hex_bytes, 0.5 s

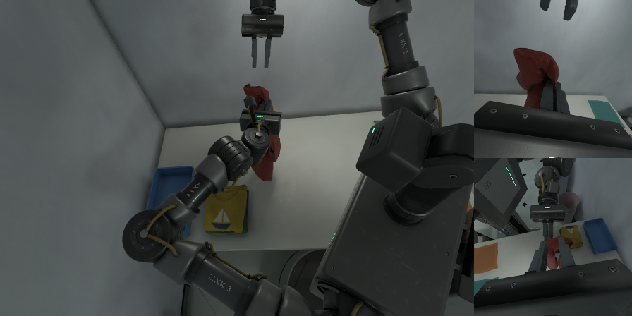R 0 466 623, -14 71 -69, -99 -12 7, 22. L 9 580 576, 22 26 94, 97 0 -23, 4. Base. Camera 1074, -12 83 55, 99 14 0

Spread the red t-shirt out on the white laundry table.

72D75D69D63E850817A338267CC7A7800800800F43800800800
